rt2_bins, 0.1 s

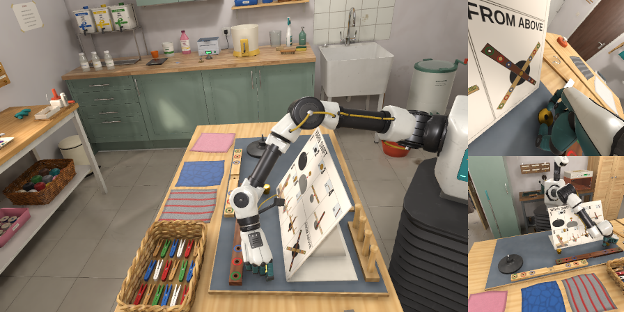R 527 -423 12, 0 0 -100, 63 78 0, 16, tips 17 26 107, 18 69 107, 6 45 63, -10 42 56, -22 41 51. Base. Camera 1011 -69 770, -65 -56 -51, -60 79 -10

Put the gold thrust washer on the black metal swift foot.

0 128 127 134 128 128 131 252 128 128 128 128 128 128 128 128 128 128 128 128 128 128 128 128 128 128
